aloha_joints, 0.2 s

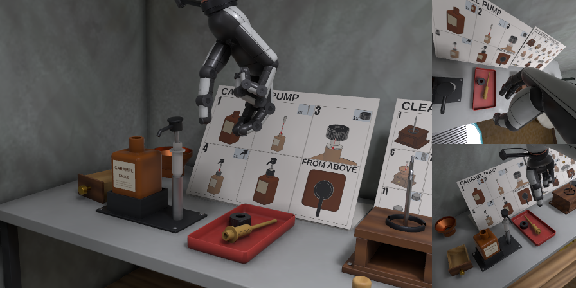R joints 23 3 89 -40 89 -4, 508 -222 246, -34 14 -93, 65 -68 -34, 52, tips 21 30 177, 33 103 179, 9 103 178, -14 57 93, -30 55 84. Torso joints 395. Camera -331 -546 400, 90 37 -22, 38 -92 2
[0.397, 0.052, 1.561, -0.694, 1.545, -0.077, 0.38, 0.021, 0.030, 0.177, 0.033, 0.103, 0.179, 0.009, 0.103, 0.178, -0.014, 0.057, 0.093, -0.030, 0.055, 0.084, 0.395]

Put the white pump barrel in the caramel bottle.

[0.412, 0.072, 1.519, -0.634, 1.573, -0.266, 0.38, 0.021, 0.030, 0.177, 0.033, 0.103, 0.179, 0.009, 0.103, 0.178, -0.014, 0.057, 0.093, -0.030, 0.055, 0.084, 0.395]
